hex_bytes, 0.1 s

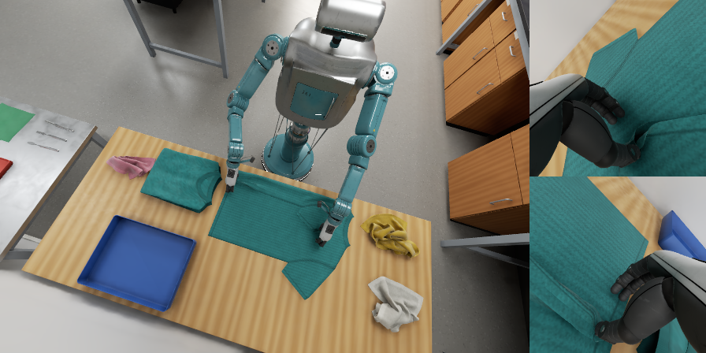R -88 1062 363, 0 100 0, -29 0 -96, 44, tips 15 17 125, 21 76 125, 4 76 126. L 356 1062 108, 0 100 0, 29 0 96, 43, tips 15 -18 125, 21 -76 125, 4 -76 126. Base. Camera 1887, 7 93 36, 100 -7 0

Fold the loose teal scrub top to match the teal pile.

8047FB8008008008008DC8008008008008008008008008007FC8048008008008008D6800800800800800800800800800800800800
